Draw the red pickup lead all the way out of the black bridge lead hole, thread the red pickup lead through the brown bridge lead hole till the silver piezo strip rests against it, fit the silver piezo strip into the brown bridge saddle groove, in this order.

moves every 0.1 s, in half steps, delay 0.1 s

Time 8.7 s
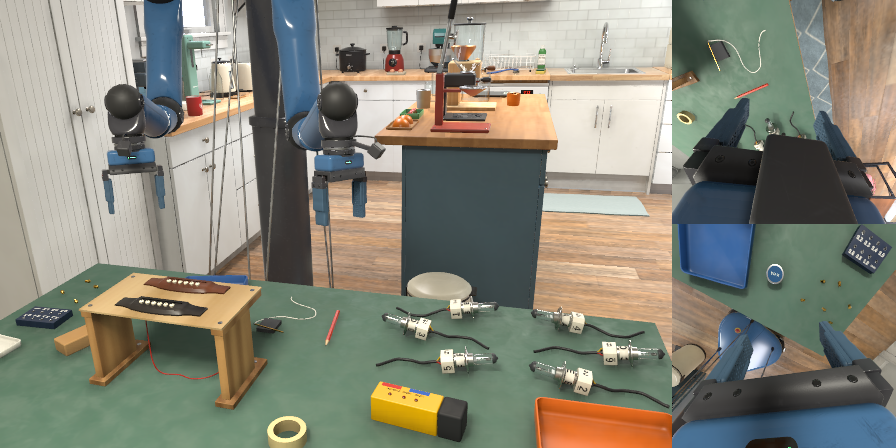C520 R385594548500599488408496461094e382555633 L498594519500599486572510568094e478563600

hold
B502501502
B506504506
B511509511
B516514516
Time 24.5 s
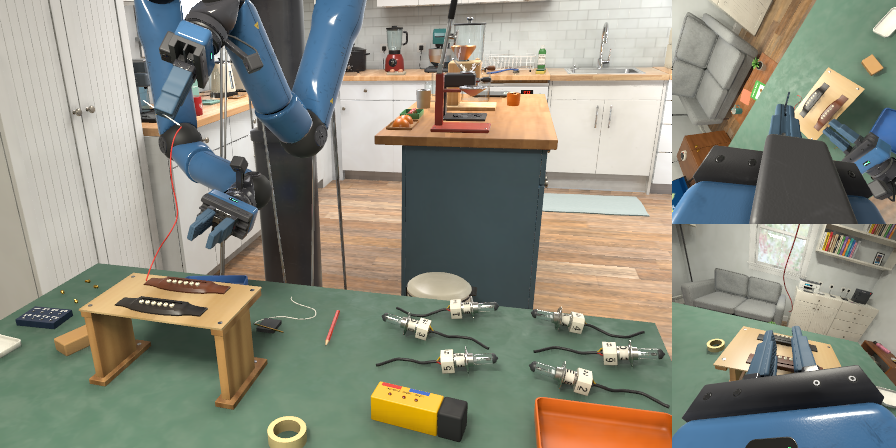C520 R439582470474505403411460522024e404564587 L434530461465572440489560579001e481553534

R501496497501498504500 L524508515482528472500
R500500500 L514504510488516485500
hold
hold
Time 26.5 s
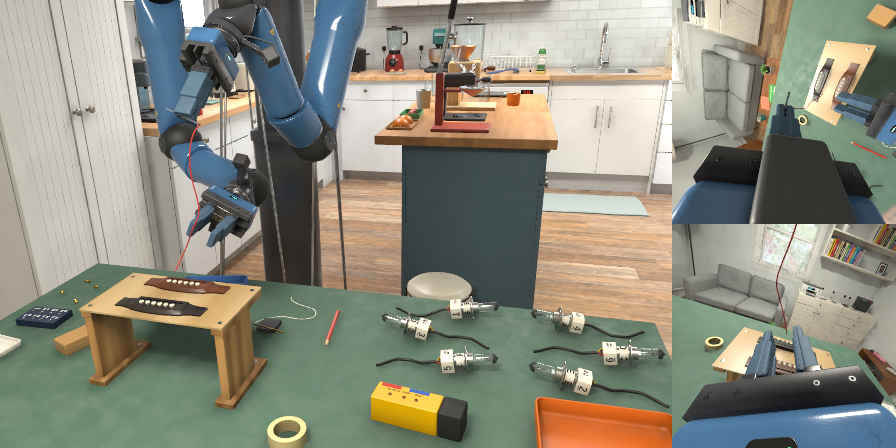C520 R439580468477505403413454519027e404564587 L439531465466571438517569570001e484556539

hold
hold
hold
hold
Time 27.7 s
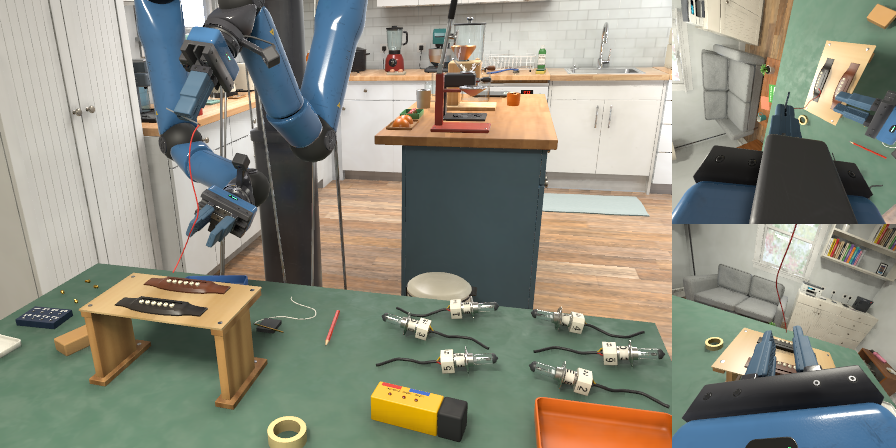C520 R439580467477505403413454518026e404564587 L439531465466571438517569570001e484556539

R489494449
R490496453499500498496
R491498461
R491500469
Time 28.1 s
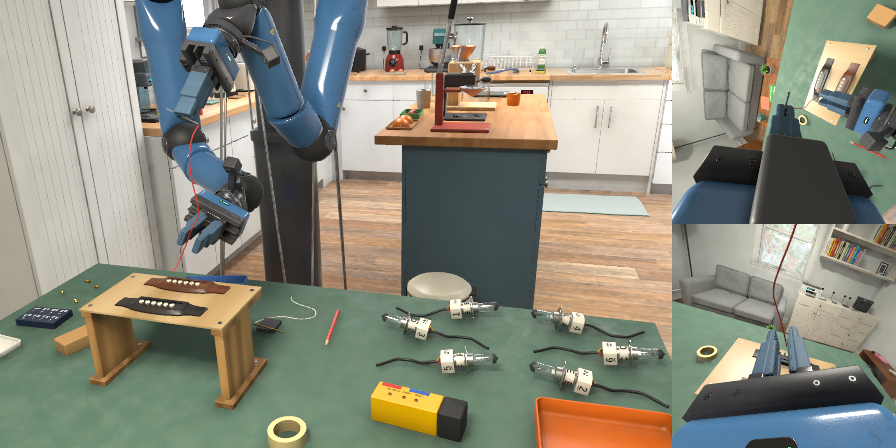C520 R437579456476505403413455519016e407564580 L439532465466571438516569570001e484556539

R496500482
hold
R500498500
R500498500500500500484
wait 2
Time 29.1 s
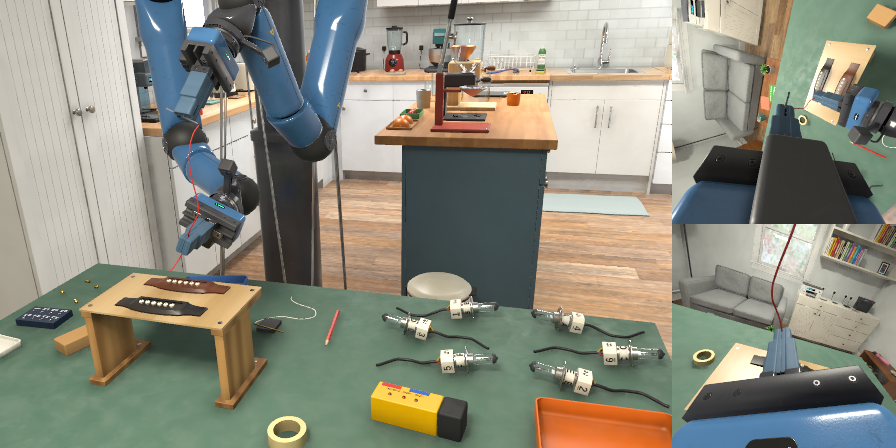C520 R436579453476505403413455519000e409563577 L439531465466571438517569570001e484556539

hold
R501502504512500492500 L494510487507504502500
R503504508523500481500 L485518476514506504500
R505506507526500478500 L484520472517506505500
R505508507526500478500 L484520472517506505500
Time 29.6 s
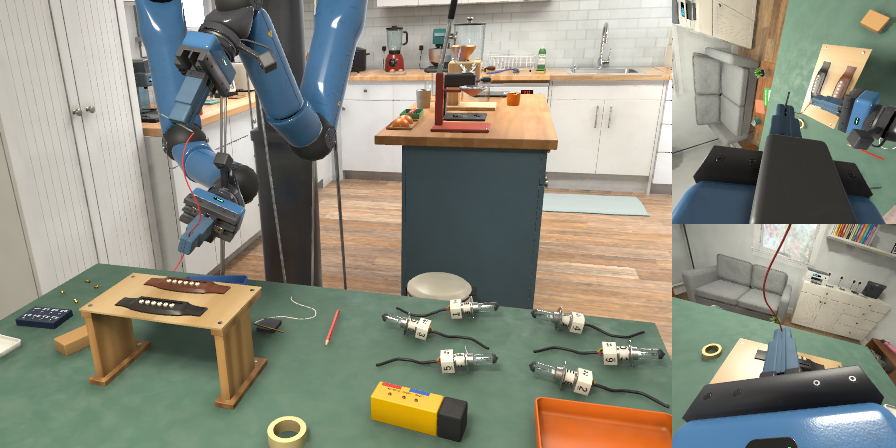C520 R436580454477518404409462515000e408563578 L437534461463574444518564574001e484555536

R506506506526500478500 L486520471516508503500
R505506507526500478500 L484520472516508503500
R505508507526500478500 L484520474517506505500
R505510507526500478500 L484520474517506505500
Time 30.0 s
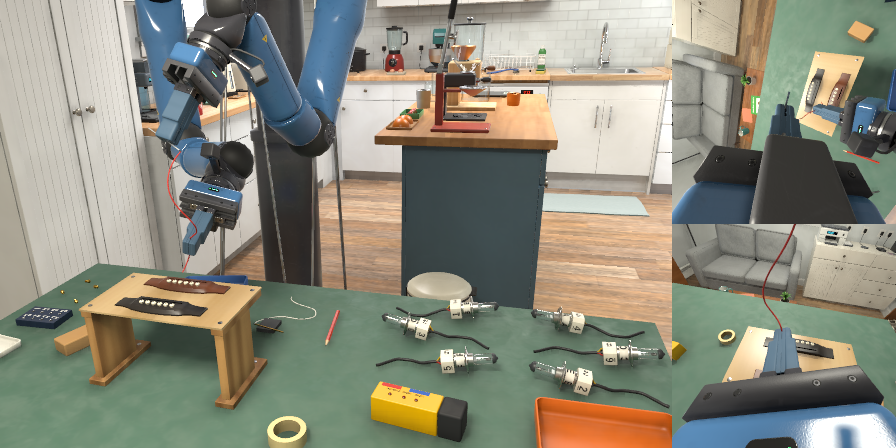C520 R437582456482540410404475508000e408563578 L433539455458580456520555581001e483551529

R505510507526500478500 L486518471517508505500
R505510507526500478500 L484518472517508505500
R506512506526500478500 L484518474516506503500
R505512507524500479500 L484518474516506503500
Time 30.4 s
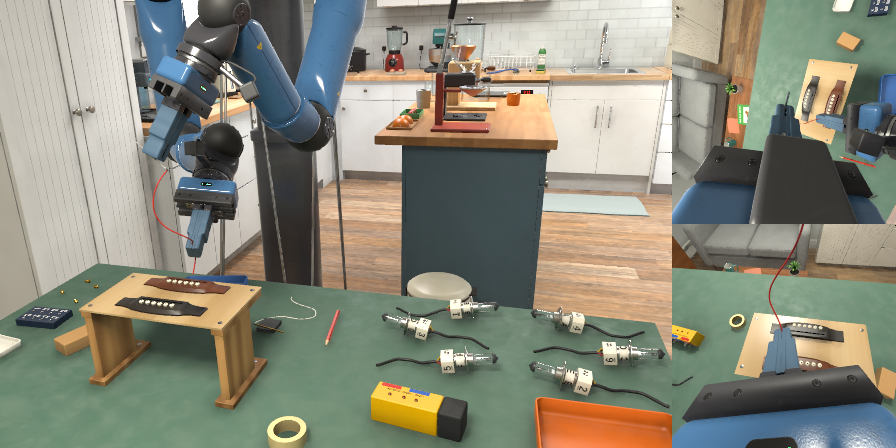C520 R438584457491560420401490505000e408563575 L430543448453583470523545586001e483547523

R505512507526500478500 L484518474517506505500
R505514507524500479500 L484518474517506505500
R504514505518500485500 L486518473517508505500
R501514504512500492500 L487518475516506503500
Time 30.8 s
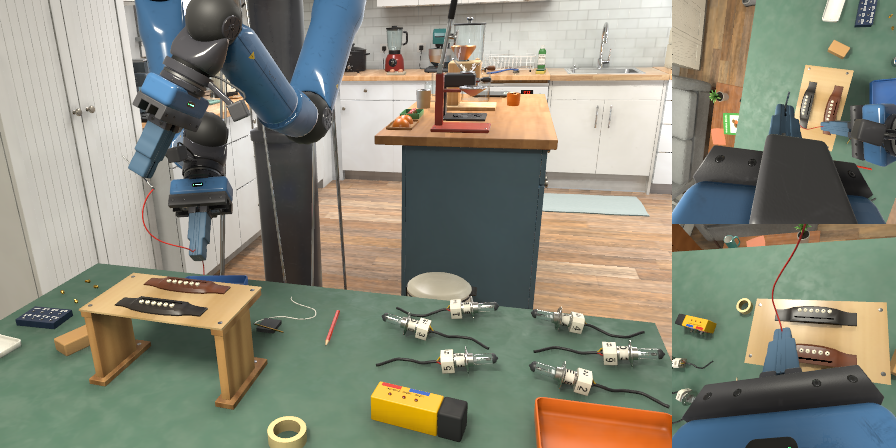C520 R439587458501574432400505504000e409562570 L426548442450585483526534590001e482542516

R501508502 L492510484509504501500
R501502502502500499500
hold
hold
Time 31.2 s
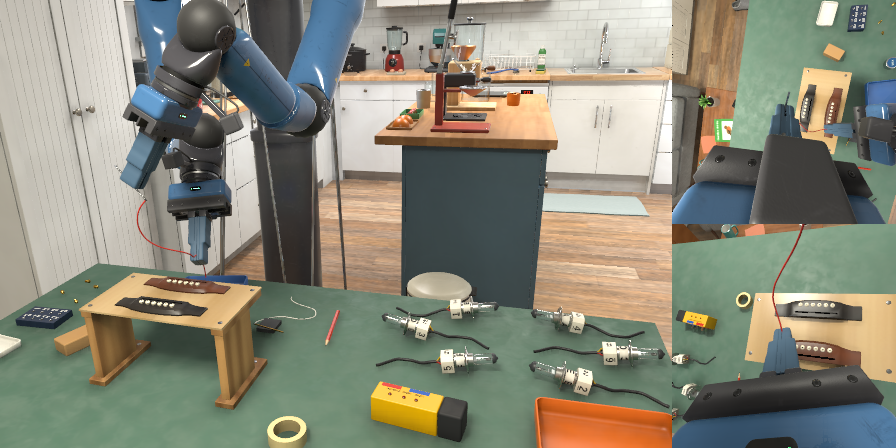C520 R440589459503576436400508504000e409561569 L425550439448585490529529591001e482537511

hold
hold
hold
hold
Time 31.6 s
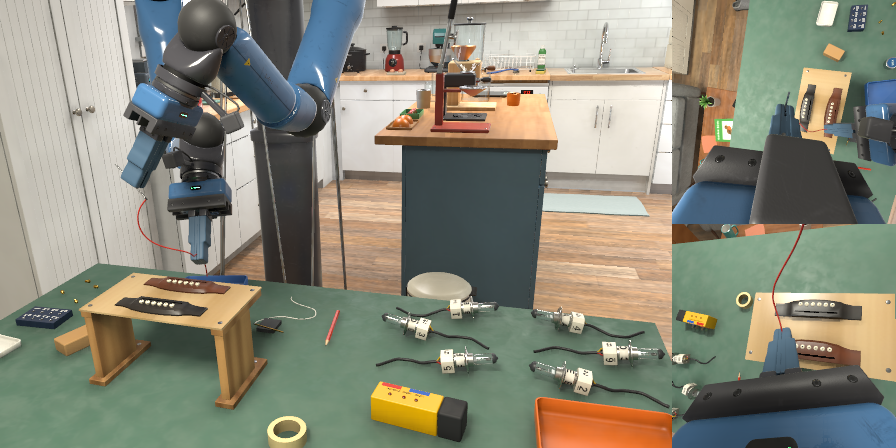C520 R440589459503576436400508504000e409561569 L425550439448585489529529591001e482538511

hold
hold
hold
hold
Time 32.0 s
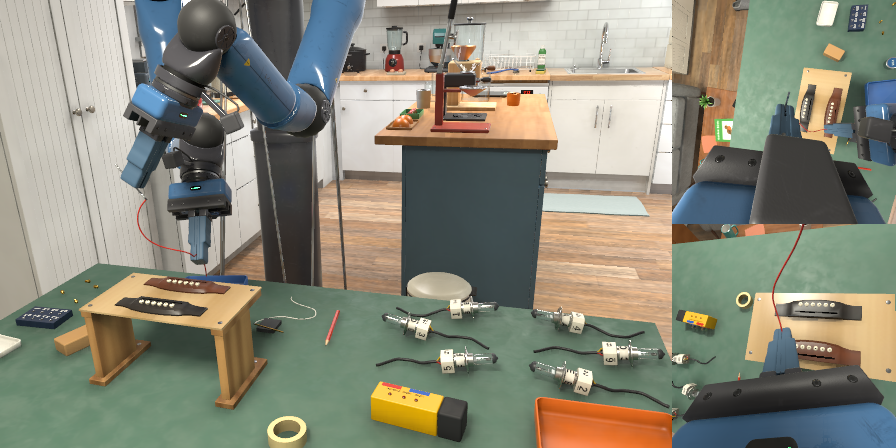C520 R440589459503576436400508504000e409561569 L425550439448585489529529591001e482538511

hold
hold
hold
hold
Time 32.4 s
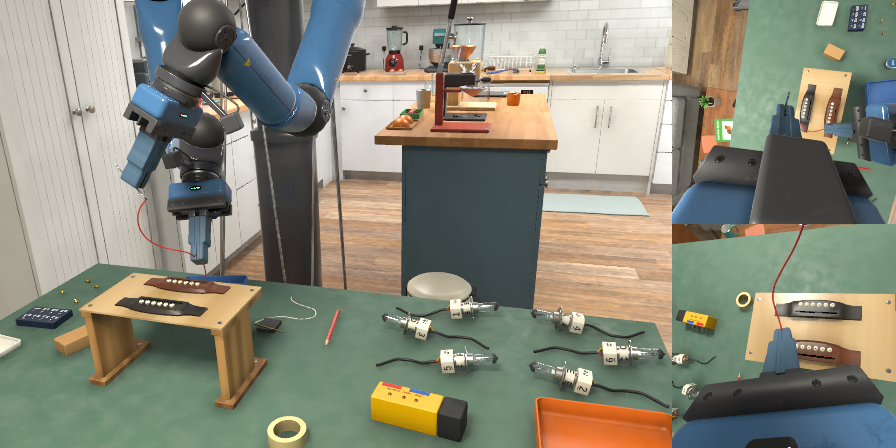C520 R440589459503576436400508504000e409561569 L425550439448585489529529591001e482538511

hold
hold
hold
hold
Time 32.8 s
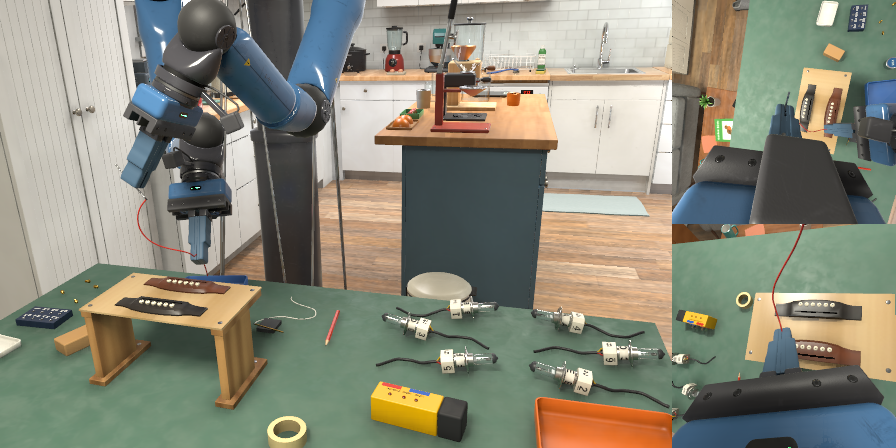C520 R440589459503576436400508504000e409561569 L425550439448585489529529591001e482538511

hold
hold
hold
hold
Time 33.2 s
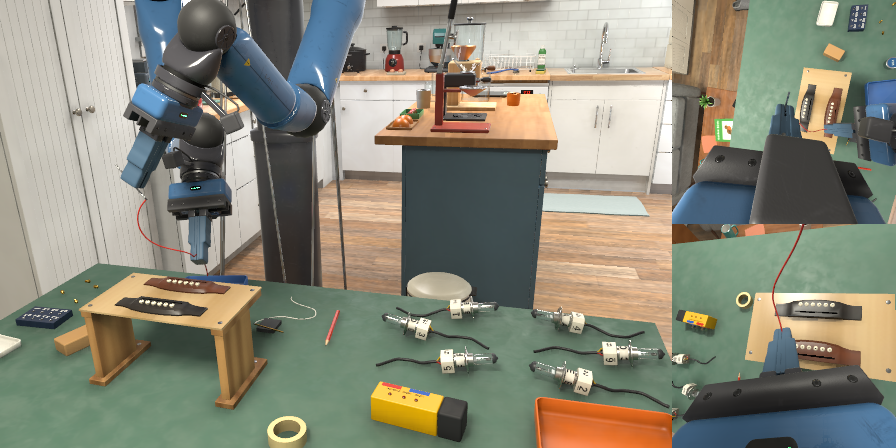C520 R440589459503576436400508504000e409561569 L425550439448585489529529591001e482538511

hold
hold
hold
hold
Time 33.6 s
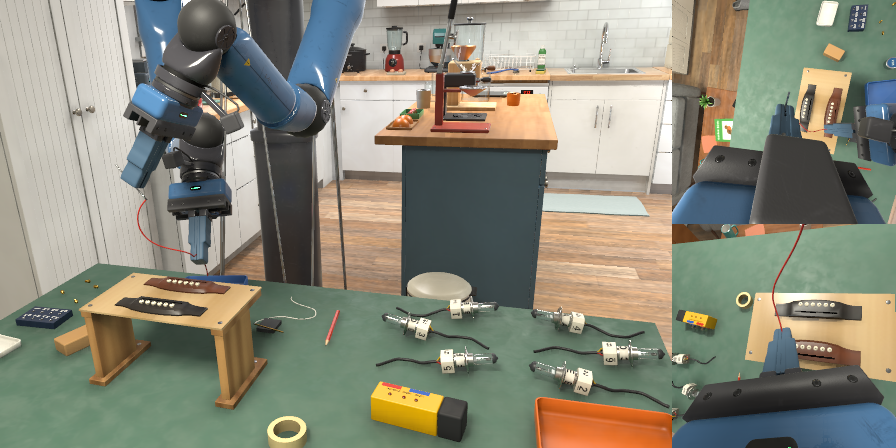C520 R440589459503576436400508504000e409561569 L425550439448585489529529591001e482538511

hold
hold
hold
hold
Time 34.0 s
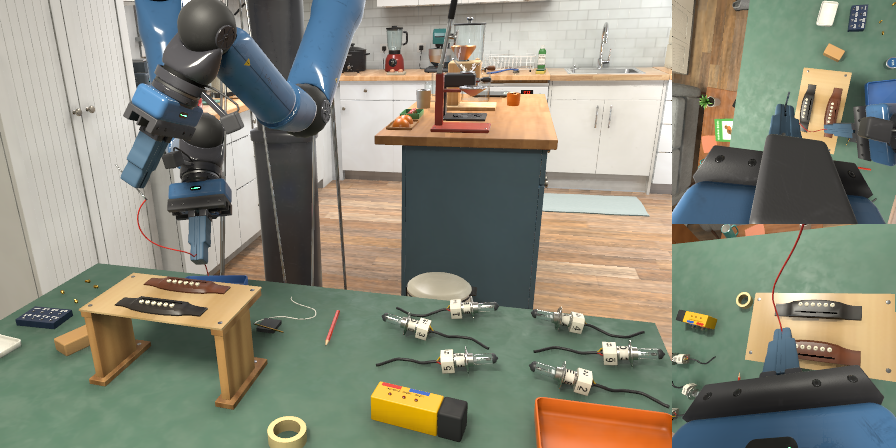C520 R440589459503576436400508504000e409561569 L425550439448585489529529591001e482538511

hold
hold
hold
hold
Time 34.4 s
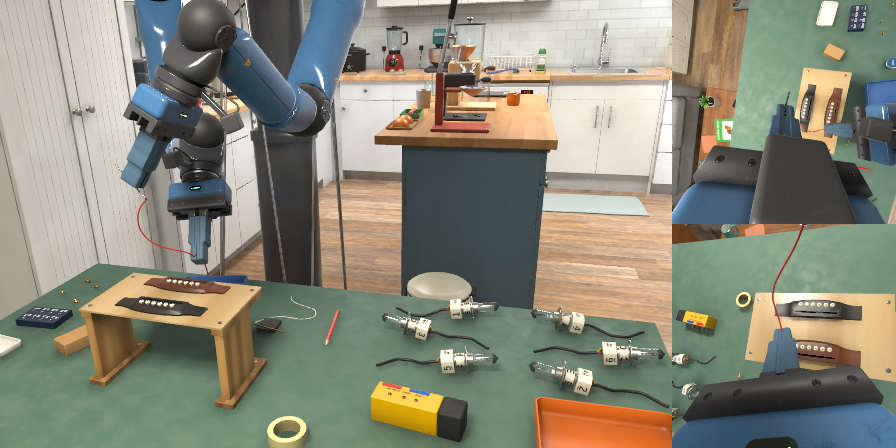C520 R440589459503576436400508504000e409561569 L425550439448585489529529591001e482538511

hold
hold
hold
hold
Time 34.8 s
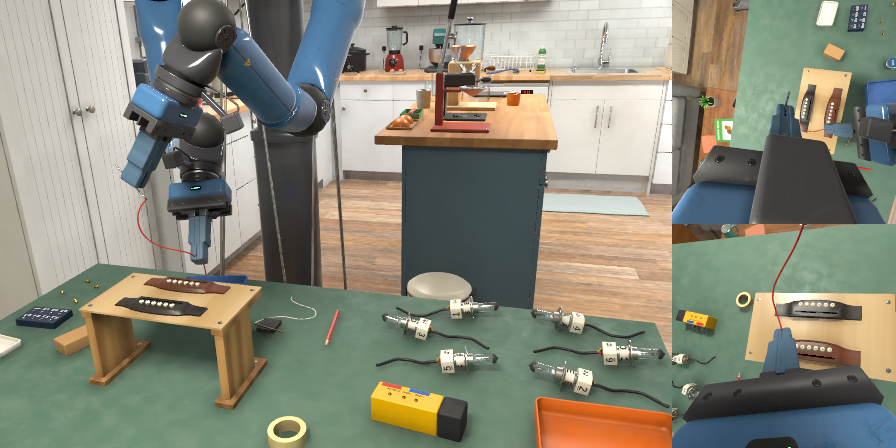C520 R440589459503576436400508504000e409561569 L425550439448585489529529591001e482538511

hold
hold
hold
hold
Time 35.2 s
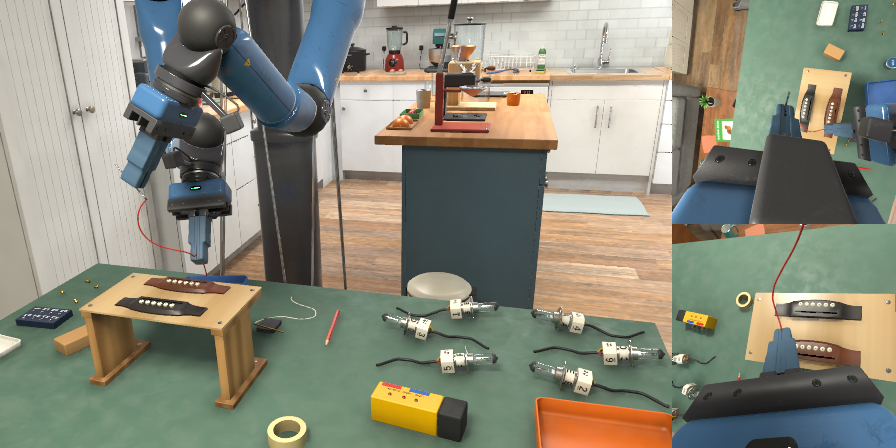C520 R440589459503576436400508504000e409561569 L425550439448585489529529591001e482538511

hold
hold
hold
hold
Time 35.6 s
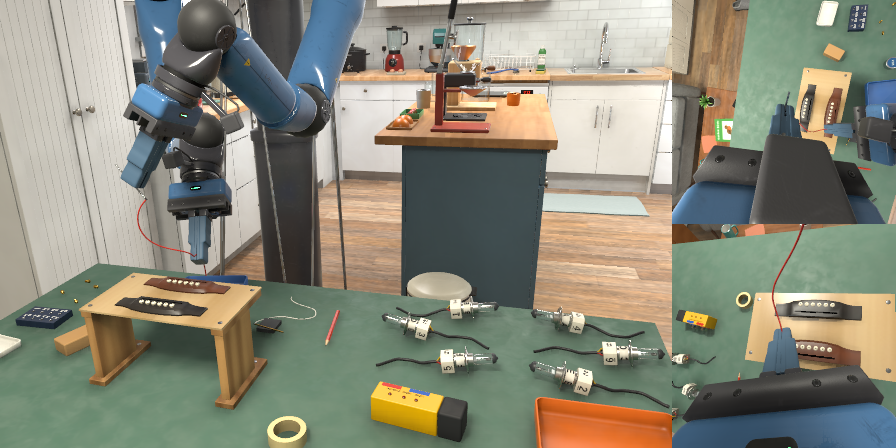C520 R440589459503576436400508504000e409561569 L425550439448585489529529591001e482538511

hold
hold
hold
hold
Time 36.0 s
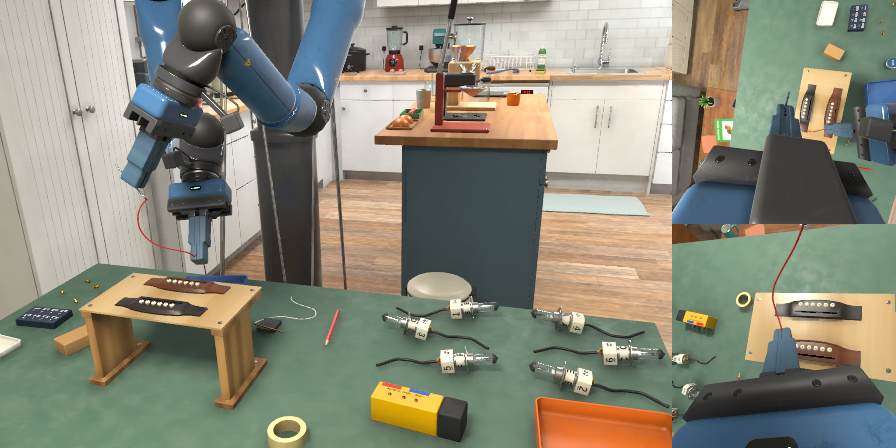C520 R440589459503576436400508504000e409561569 L425550439448585489529529591001e482538511

hold
hold
hold
hold
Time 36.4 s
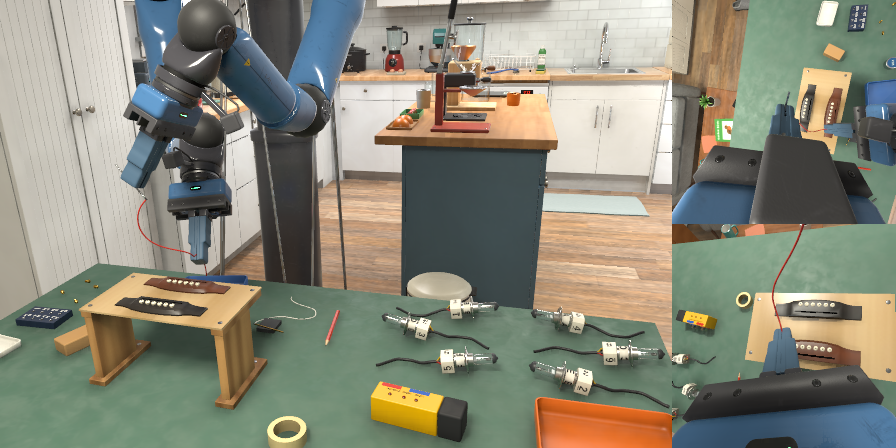C520 R440589459503576436400508504000e409561569 L425550439448585489529529591001e482538511

hold
hold
hold
hold
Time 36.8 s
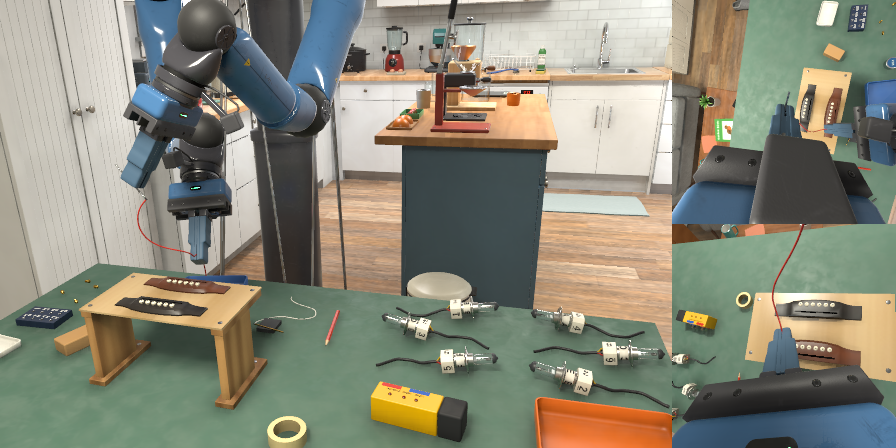C520 R440589459503576436400508504000e409561569 L425550439448585489529529591001e482538511

hold
hold
hold
hold
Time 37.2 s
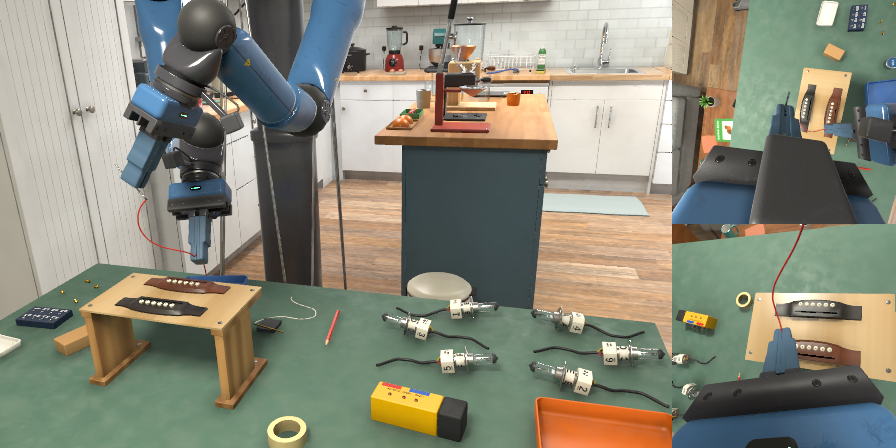C520 R440589459503576436400508504000e409561569 L425550439448585489529529591001e482538511

hold
hold
hold
hold
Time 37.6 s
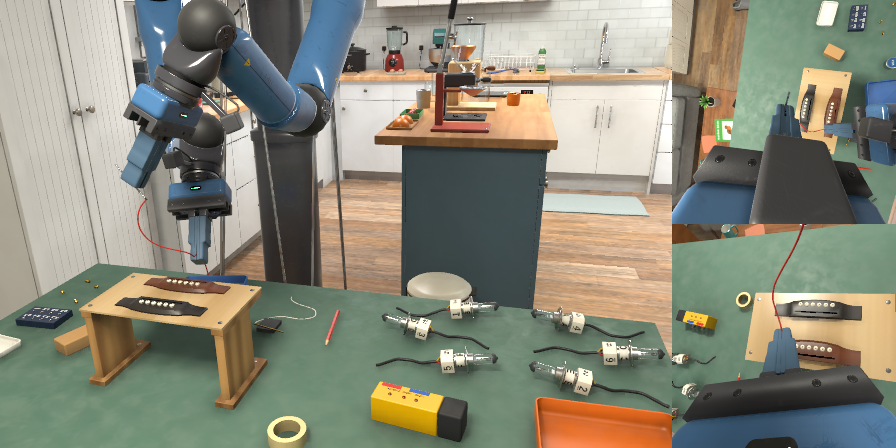C520 R440589459503576436400508504000e409561569 L425550439448585489529529591001e482538511

hold
hold
hold
hold
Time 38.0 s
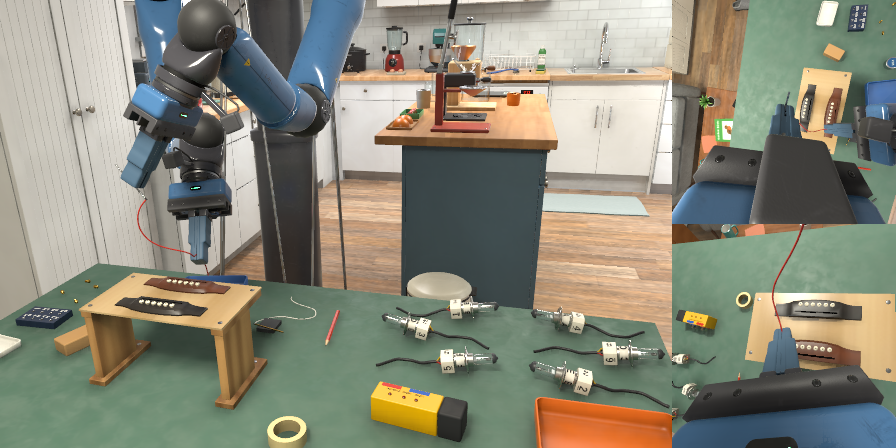C520 R440589459503576436400508504000e409561569 L425550439448585489529529591001e482538511

hold
hold
hold
hold
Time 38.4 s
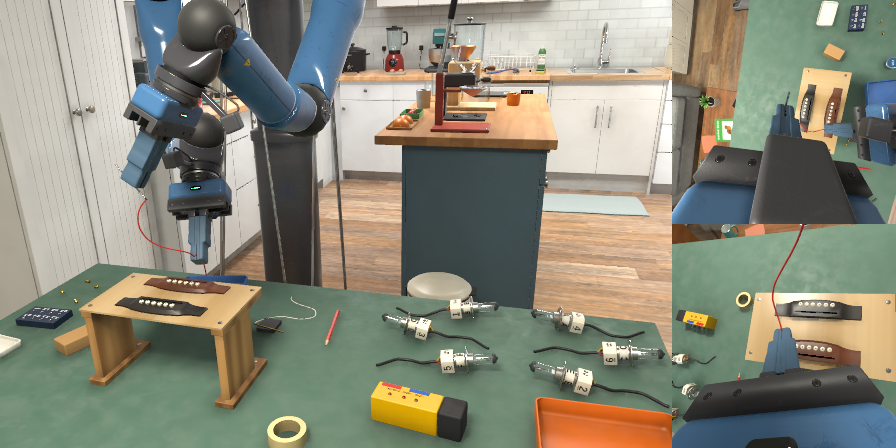C520 R440589459503576436400508504000e409561569 L425550439448585489529529591001e482538511

hold
hold
hold
hold
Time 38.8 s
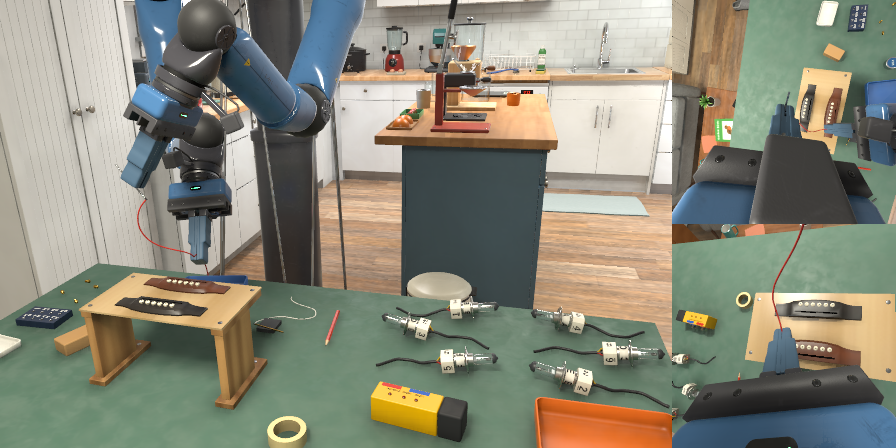C520 R440589459503576436400508504000e409561569 L425550439448585489529529591001e482538511

hold
hold
hold
hold
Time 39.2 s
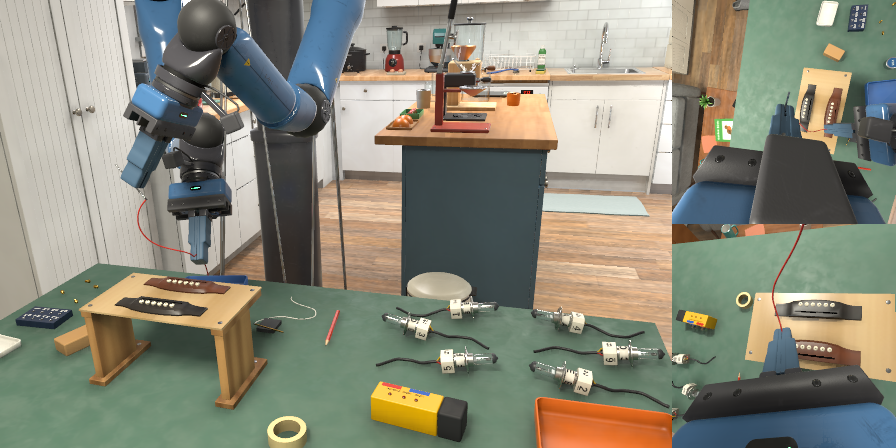C520 R440589459503576436400508504000e409561569 L425550439448585489529529591001e482538511

hold
hold
hold
hold
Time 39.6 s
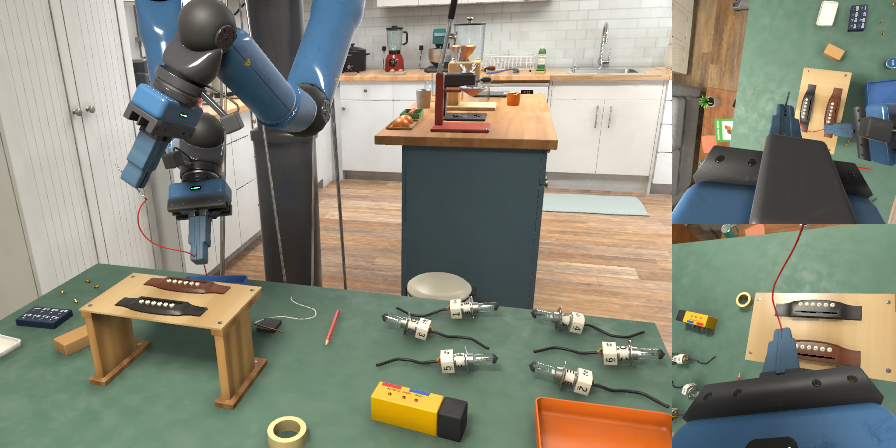C520 R440589459503576436400508504000e409561569 L425550439448585489529529591001e482538511

hold
hold
hold
hold
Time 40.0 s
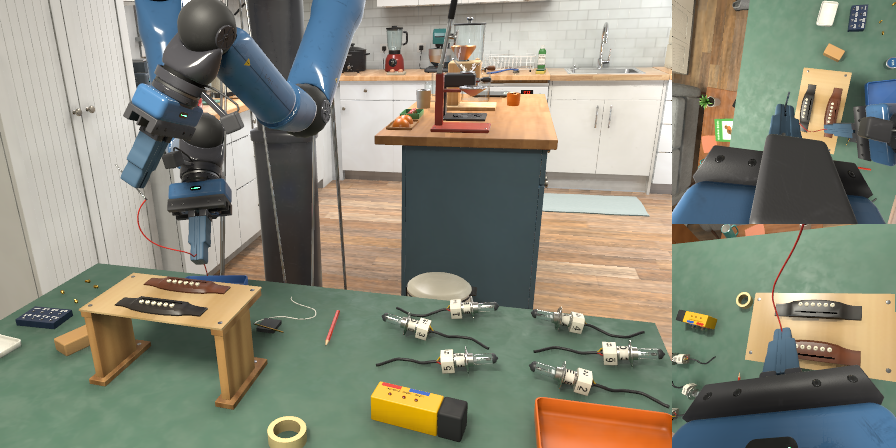C520 R440589459503576436400508504000e409561569 L425550439448585489529529591001e482538511

hold
hold
hold
hold
